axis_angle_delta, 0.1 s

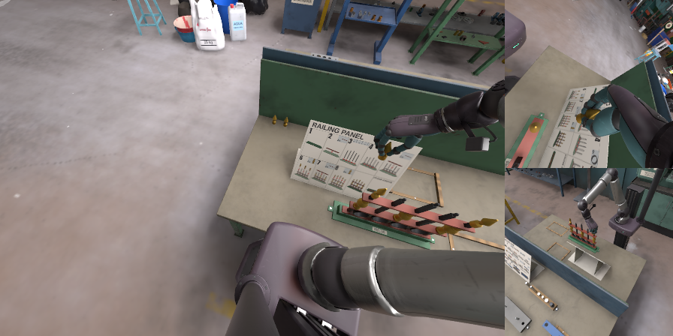R 442 -60 372, -4 -11 -99, 7 99 -12, 4, tips 15 38 123, 24 55 125, 6 58 124, -11 43 56, -22 42 51. Base. Head 25 62. Camera 0 180 834, 43 20 -88, 42 -91 0

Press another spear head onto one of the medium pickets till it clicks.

position: -3.2 -6.2 -1.0; rotation: 0.61 -0.22 0.76 7.2; gripper: 0.0; thumb: 0.2 1.3 -0.4; index: -0.2 -0.7 -0.3; middle: 0.0 -0.7 -0.3; ring: 0.0 0.0 0.0; little: 0.0 0.0 0.0
base: 0.0 0.0 0.0
